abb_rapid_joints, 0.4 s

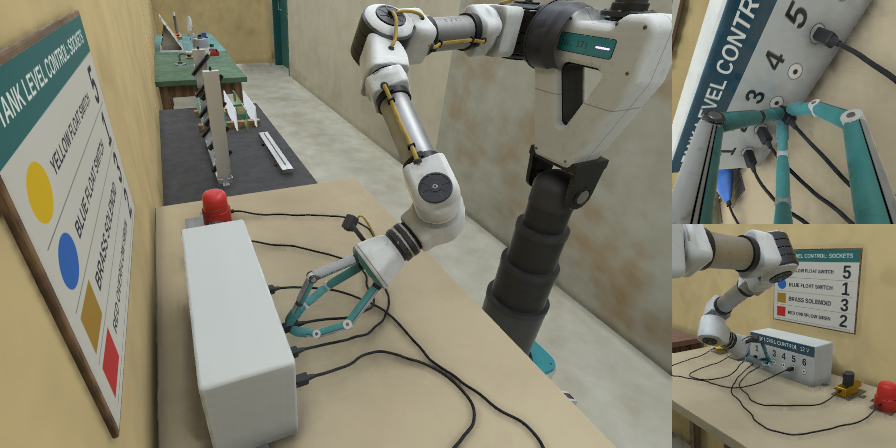R joints 93 -3 -119 85 -148 72 114, 679 134 58, 85 1 -52, -52 0 -85, 7, tips 0 -6 198, 11 4 199, -10 4 200. Torso joints 387. Base. Camera 793 578 535, -32 -78 -53, -93 36 3
MoveAbsJ [93.1,-3.4,-119.2,84.9,-148.3,72.3,113.7], vmax, fine, tool0;
g_MoveTo 6.6;
Set_thumb [0.0,-6.3,197.7];
Set_index [11.0,3.9,199.0];
Set_middle [-10.5,3.9,199.6];
Set_torso [387.1];
Set_base [0.0,0.0,0.0];

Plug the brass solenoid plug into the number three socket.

MoveAbsJ [92.9,-3.1,-119.2,83.1,-148.9,70.2,112.5], vmax, fine, tool0;
g_MoveTo 0.0;
Set_thumb [0.0,3.8,194.0];
Set_index [-7.0,-3.9,191.8];
Set_middle [8.4,-4.9,192.0];
Set_base [0.0,0.1,0.0];
